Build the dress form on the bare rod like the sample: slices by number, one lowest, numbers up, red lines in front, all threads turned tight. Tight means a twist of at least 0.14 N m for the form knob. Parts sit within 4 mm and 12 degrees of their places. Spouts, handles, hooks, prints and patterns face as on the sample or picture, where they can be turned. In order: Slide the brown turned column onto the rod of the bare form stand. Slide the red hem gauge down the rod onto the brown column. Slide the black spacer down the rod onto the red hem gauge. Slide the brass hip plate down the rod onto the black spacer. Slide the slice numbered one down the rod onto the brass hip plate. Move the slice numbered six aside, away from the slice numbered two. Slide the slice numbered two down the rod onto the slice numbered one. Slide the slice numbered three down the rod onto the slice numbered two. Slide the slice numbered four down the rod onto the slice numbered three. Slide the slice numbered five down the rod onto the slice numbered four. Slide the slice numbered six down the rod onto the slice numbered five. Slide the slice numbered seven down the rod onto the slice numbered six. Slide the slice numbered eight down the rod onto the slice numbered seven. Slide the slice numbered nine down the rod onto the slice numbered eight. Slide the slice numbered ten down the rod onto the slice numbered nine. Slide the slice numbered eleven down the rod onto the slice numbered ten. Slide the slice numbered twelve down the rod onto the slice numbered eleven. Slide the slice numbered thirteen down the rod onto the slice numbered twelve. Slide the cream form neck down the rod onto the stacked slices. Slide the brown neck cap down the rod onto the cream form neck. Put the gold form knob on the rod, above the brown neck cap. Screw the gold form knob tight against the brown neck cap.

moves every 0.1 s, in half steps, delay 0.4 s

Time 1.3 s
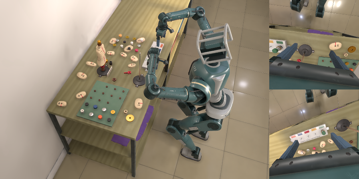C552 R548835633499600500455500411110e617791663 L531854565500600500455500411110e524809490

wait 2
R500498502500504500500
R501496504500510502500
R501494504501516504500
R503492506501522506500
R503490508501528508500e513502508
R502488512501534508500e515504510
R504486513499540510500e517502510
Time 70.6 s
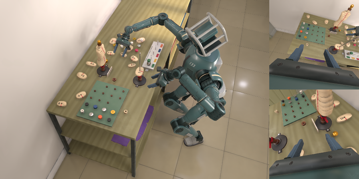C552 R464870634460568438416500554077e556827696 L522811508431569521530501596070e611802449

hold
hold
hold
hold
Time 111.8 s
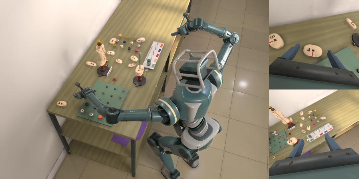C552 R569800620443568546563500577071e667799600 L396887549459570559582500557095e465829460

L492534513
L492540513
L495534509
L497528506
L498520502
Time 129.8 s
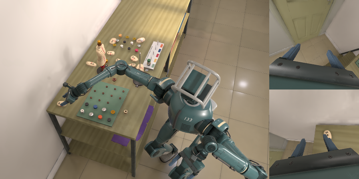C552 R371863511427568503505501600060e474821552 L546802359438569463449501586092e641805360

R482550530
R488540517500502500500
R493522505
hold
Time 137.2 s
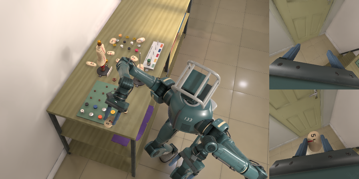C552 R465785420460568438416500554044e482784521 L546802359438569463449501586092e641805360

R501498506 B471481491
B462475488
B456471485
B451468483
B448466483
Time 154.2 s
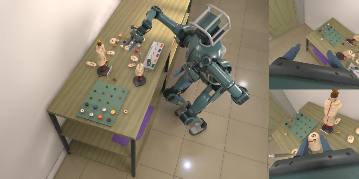C552 R486827609438568460446500584040e538814700 L561802501431569480473501596092e653805477

R545460449500460500500
R547470446500462500500
R547484447500464500500
R538508458500466500500
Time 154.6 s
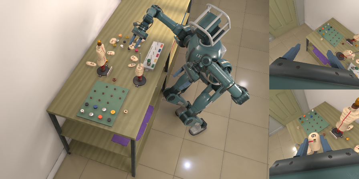C552 R495816599452567444425500566040e538810697 L561802501431569480473501596092e653804477

R528528471500472500500
R514536486500484500500
R507530495
R502518500
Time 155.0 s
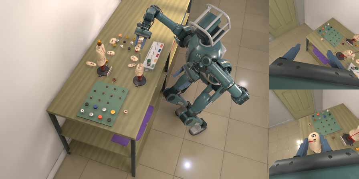C552 R505811588468568433410500543040e535807692 L561802501431569480472501596092e653805477

R500506500500500498500
hold
R500500500
hold
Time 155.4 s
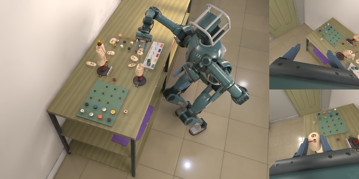C552 R508817585475568431406500533040e534810691 L561802501431569480473501596092e653805477

hold
R498502500
R498504500
R498508500
R500510500
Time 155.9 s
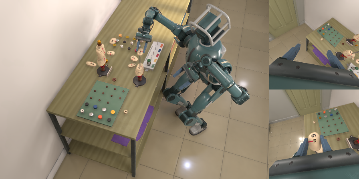C552 R508818585476568431406501533040e534810692 L561802501431569480473501596092e653805477

R500512500
R500514500
R500514500
hold
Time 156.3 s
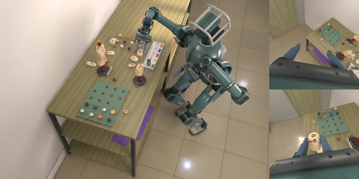C552 R507819585476568431406500533040e534810692 L561802501431569480473501596092e653805477

hold
hold
R500504502
R500510502
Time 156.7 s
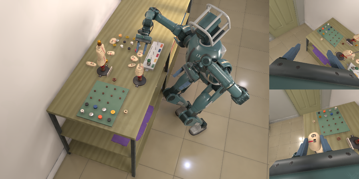C552 R507822585476568431406501533040e534812692 L561802501431569480473501596092e653805477

R500528502
R500546500
R500566500e504518515
R500578500
R500582500
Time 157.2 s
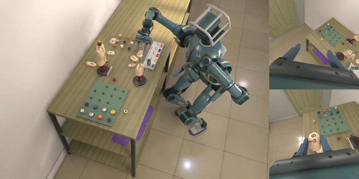C552 R507823585476568431406500533040e534812693 L561802501431569480473501596092e653805477

R500580500
R500566500
R500554500
R500538502
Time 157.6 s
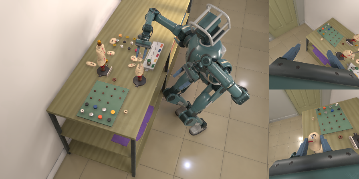C552 R507835585476568431406500533040e534816696 L561802501431569480473501596092e653805477

R502526500
R500512500
hold
hold
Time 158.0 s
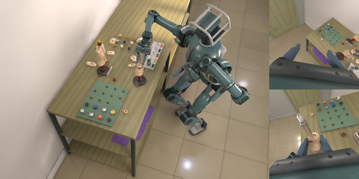C552 R507850585476568431406501533040e534822697 L561802501431569480473501596092e653805477

R500500500500500500513
hold
hold
hold
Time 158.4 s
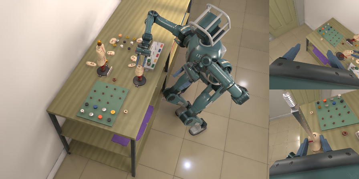C552 R507853585476568430406501533040e534823698 L561802501431569480473501596092e653805477

hold
hold
R507482521500500500506
R515462544
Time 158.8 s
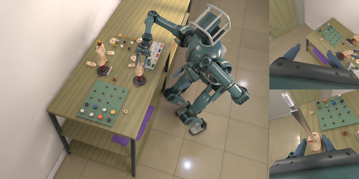C552 R507853585476568430406501533053e534823698 L561802501431569480473501596092e653805477

R520446565500504500500
R515446572500510500500
R483468572500522500500
R447494570500532500500
R423516563500538500500
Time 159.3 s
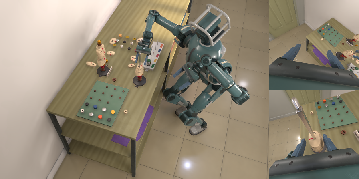C552 R509849590476568430406501533059e537823701 L561802501431569480473501596092e653805477

R418528556500540500500
R417534554502540500500
R418538556502540500500
R420542558500538500500e506502503
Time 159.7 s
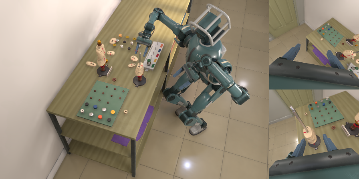C552 R505842605466567435412500547059e546825711 L561802501431569480473501596092e653805477

R422544559500538500500
R425544563500540502500
R429548568500540500500
R430548572500538500500
